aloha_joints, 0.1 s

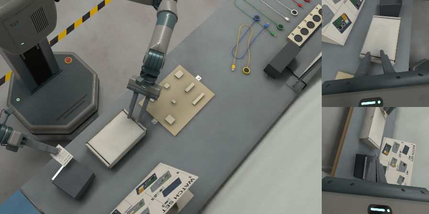R joints 52 77 -45 137 -119 48 -44, 574 -272 143, 72 46 -51, 54 9 84, 0. L joints 83 39 -78 101 -87 57 -10, 676 49 86, 24 -62 -74, -94 -35 0, 32. Torso joints 609. Base. Camera 1005 -297 1395, -20 32 -93, 72 69 8
[1.456, 0.685, -1.370, 1.757, -1.518, 0.988, -0.180, 0.25, 0.912, 1.340, -0.793, 2.399, -2.076, 0.841, -0.768, 0.00, 0.609, 0.000, 0.000, 0.000]

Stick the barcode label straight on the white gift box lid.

[1.456, 0.686, -1.370, 1.759, -1.519, 0.987, -0.179, 0.25, 1.006, 1.075, -0.839, 2.419, -2.269, 1.121, -0.583, 0.00, 0.609, 0.000, 0.000, -0.001]
